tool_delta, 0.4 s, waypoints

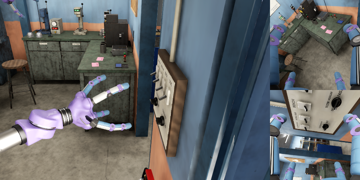R -66 408 701, 79 2 62, -37 81 45, 195, tips 0 -110 179, 109 0 179, 0 109 179, -110 0 179. L -790 144 1607, 26 50 83, 96 -17 -20, 195, tips 0 110 179, 110 0 179, 0 -110 179, -110 0 179. Camera 1677, 2 45 89, 100 -3 0

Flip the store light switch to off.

R527531491507516557500t500500500i500500500m500500500r500500500
